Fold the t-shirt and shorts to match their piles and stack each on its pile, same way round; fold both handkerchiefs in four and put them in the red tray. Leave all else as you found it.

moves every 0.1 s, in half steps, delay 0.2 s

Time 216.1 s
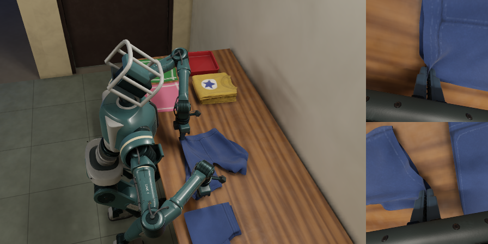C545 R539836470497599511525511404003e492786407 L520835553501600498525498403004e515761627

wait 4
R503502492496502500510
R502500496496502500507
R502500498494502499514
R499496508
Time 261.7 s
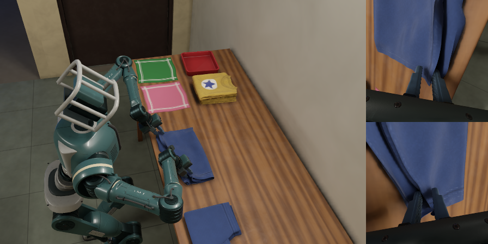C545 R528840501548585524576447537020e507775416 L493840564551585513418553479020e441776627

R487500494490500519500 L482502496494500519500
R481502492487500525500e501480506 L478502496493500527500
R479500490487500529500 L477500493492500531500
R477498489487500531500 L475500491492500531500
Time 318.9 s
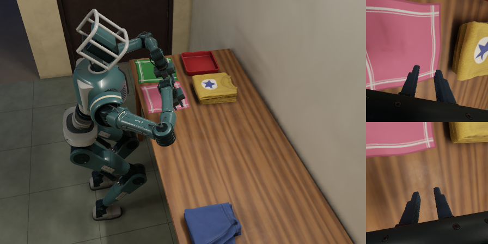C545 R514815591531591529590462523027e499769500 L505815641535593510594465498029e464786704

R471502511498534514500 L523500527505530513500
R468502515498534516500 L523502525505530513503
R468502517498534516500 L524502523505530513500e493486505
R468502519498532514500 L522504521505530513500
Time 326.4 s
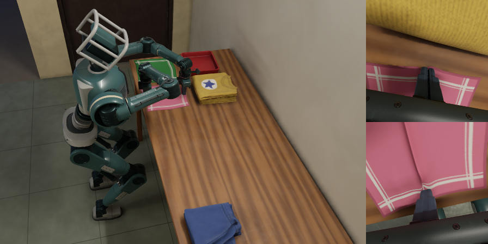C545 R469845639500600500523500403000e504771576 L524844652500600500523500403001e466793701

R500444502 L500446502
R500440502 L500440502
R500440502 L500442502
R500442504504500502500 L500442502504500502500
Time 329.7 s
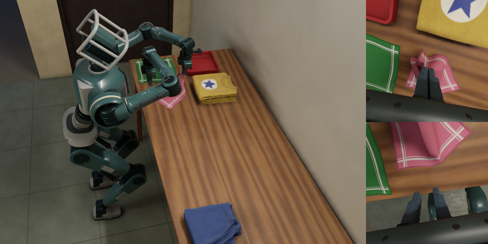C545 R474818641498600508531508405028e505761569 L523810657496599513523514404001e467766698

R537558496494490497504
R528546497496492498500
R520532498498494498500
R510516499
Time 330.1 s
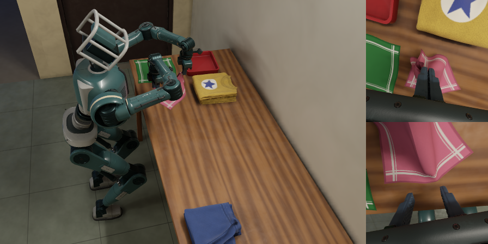C545 R483831640499600501540501408050e507767569 L523810657496599513523514404001e467766698

hold
R500500500
hold
R500502500
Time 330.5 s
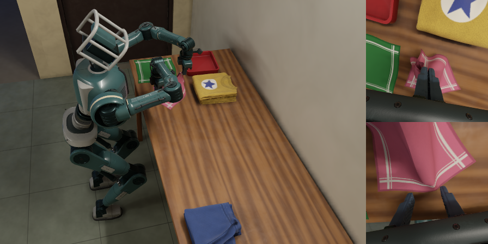C545 R485835640500600500543500409050e507769569 L523810657496599513523514404001e467766698

R502514500
R504528500
R504536502
R504538502
R504532500
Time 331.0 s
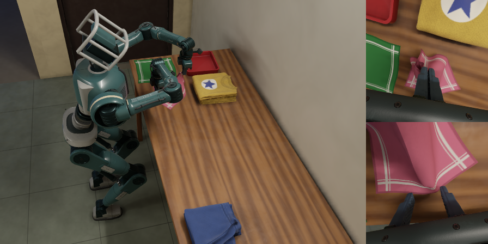C545 R486838640500600500542500409050e507771569 L523810657496599513523514404001e467766698

R504524500
hold
hold
hold
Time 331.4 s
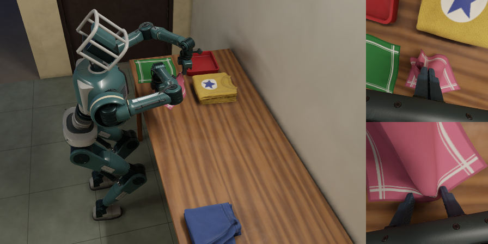C545 R486845640500600500542500409050e508774570 L523810657496599513523514404001e467766698

R500502500
R500502500498500500494
hold
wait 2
R500502498500500500495
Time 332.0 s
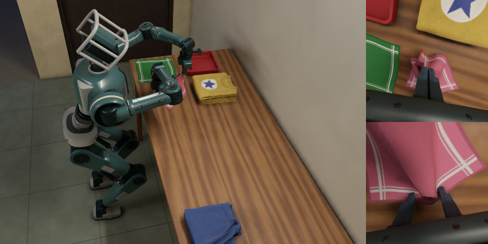C545 R486845640500600500543500410044e507775570 L523810657496599513523514404001e467766698

hold
hold
hold
R500502500498500500494
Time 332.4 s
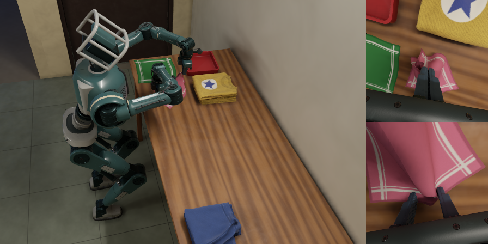C545 R486845640500600501543501410039e508775570 L523810657496599513523514404001e467766698

hold
hold
hold
R500502498500500500495
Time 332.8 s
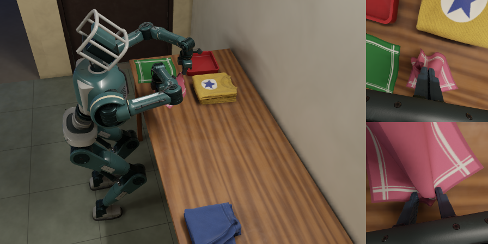C545 R486845640500600500543500410033e507775570 L523810657496599513523514404001e467766698

hold
hold
hold
R500502500498500500495
hold
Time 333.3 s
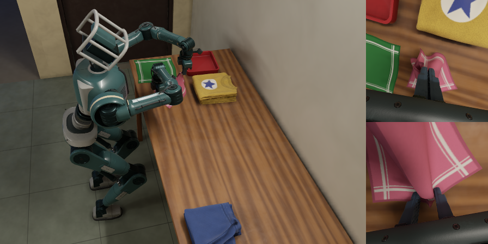C545 R486845640500600501543501410028e508775570 L523810657496599513523514404001e467766698

hold
hold
R502502498500500500495
hold
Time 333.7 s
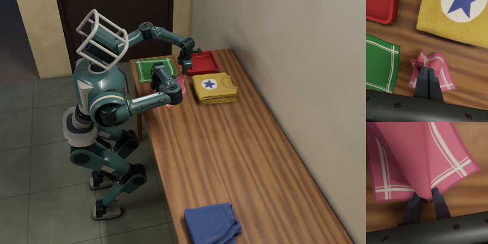C545 R486845640500600500543500410023e507775570 L523810657496599513523514404001e467766698

hold
hold
R500502500500500498494
hold
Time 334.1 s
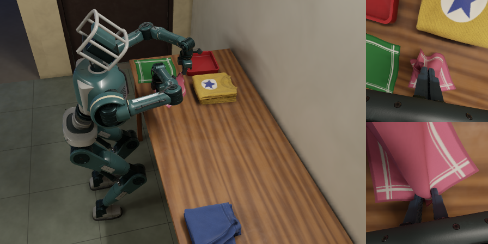C545 R486845640500600500543500410018e508775570 L523810657496599513523514404001e467766698

R500502498498500500500
hold
hold
R500502500500500500493
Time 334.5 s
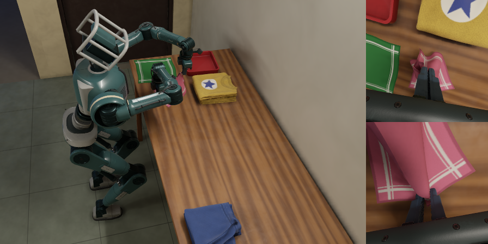C545 R487845640500600500543500410013e507774570 L523810657496599513523514404001e467766698

R500502500500500500493
R500502498500500500495
R500502498500500500495
hold
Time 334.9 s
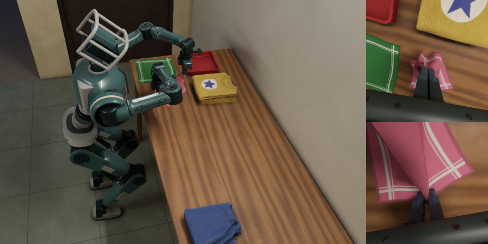C545 R486845640500600500543500410008e507775570 L523810657496599513523514404001e467766698

hold
hold
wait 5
R494494499500502500500
R486484498502504500500
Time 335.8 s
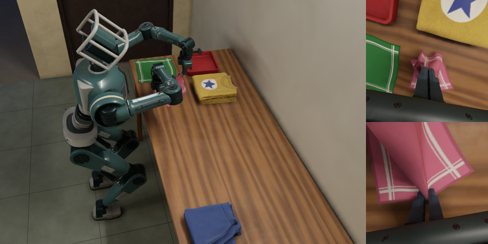C545 R486845640500600501543500410008e507775570 L523810657496599513523514404001e467767698

R478468500504504500500
R472458501504506502500
R470454503504508502500
R470452503506508503500
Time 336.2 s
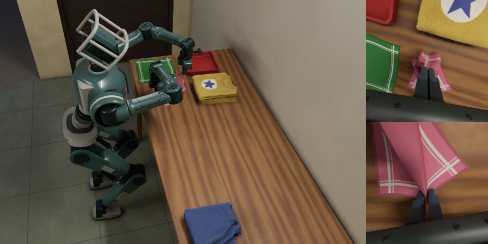C545 R482839640500600503540503408008e507771570 L523810657496599513523514404001e467766698

R472452503506506503500
R473452505506506503500
R475452505504508502500
R475452505504510502500
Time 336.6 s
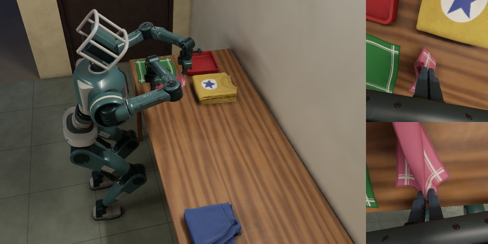C545 R477830641498600506535507407008e507768569 L523810657496599513523514404001e467766698

R477454507506510503500
R479454510506510503500
R481456508504508502500
R483460508504508502500
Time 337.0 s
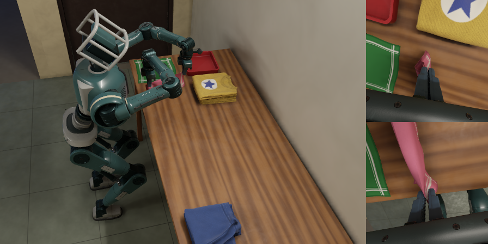C545 R472820642497599510529511405008e505763569 L523810657496599513523514404001e467766698

R487472505504506502500
R494482503502504500500
R496490502
hold
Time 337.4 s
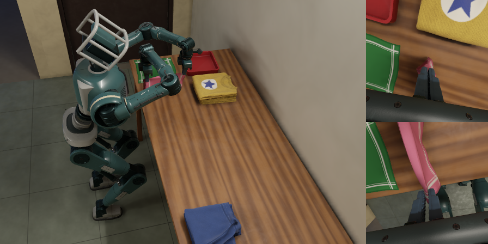C545 R469812644497599513523514404008e504759570 L522810657496599513523514404001e467766698

hold
hold
hold
hold
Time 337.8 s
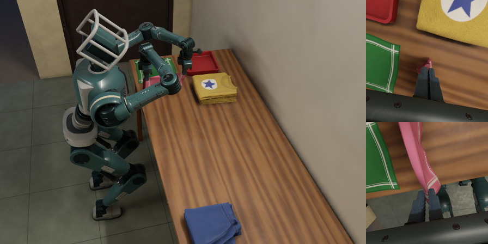C545 R469811644497599513523513404008e504758570 L522810657496599513523514404001e467767698

hold
hold
hold
hold
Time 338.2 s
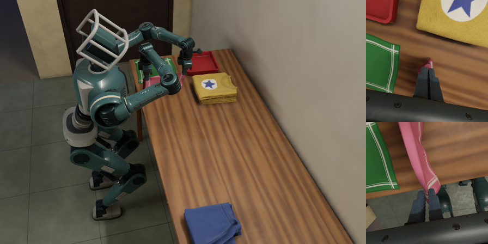C545 R469811644497599513523513404008e504758570 L522810657496599513523514404001e467767698

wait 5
R498508498504500502500 L502506498504500498500
R501516494510498503500 L505514494510500501500e506488487
R503528488516498504500 L505526489516498502500e513480473
R506534485519498506500 L506532485520498504500e518478462
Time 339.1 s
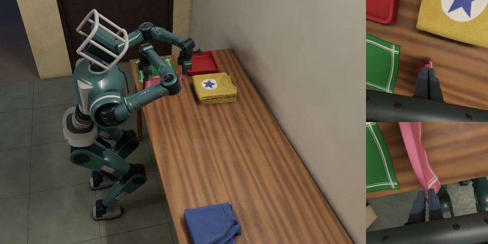C545 R469812644497599515523515404008e504758569 L522811656496599515523516404001e468767698

R506538481519498506500 L506534481520498504500e521484456
R507538477516498504500 L509534477518498504500e523494454
R505536474514498504500 L507534473514500502500
R507536473514500504500 L507536471512500501500
